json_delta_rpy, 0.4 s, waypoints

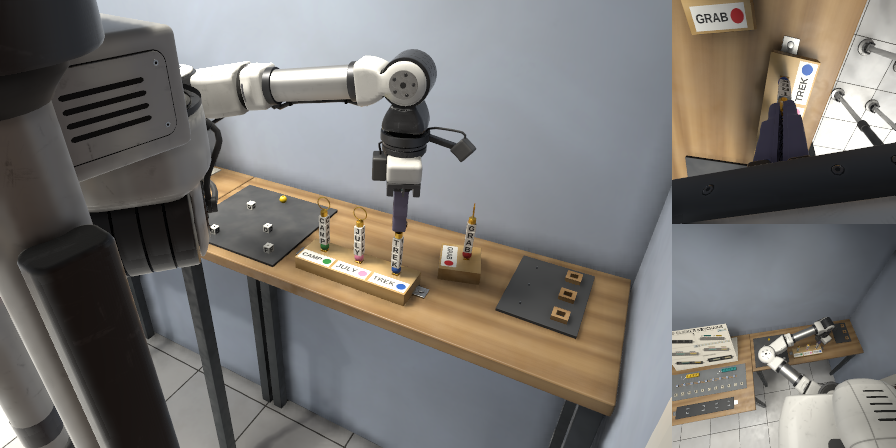R 621 -43 924, 0 0 -100, -83 -56 1, 2. Base. Camera 50 -386 1323, 66 54 -52, 63 -77 -1

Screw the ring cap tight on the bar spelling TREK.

{"arm": {"position": {"x": 0.5, "y": 0.5, "z": 1.1}, "rotation": {"roll": 0.1, "pitch": 0.1, "yaw": -0.1}, "grip": 0.30}, "base": {"forward": -0.7, "left": 0.1, "turn_left": 0.0}}
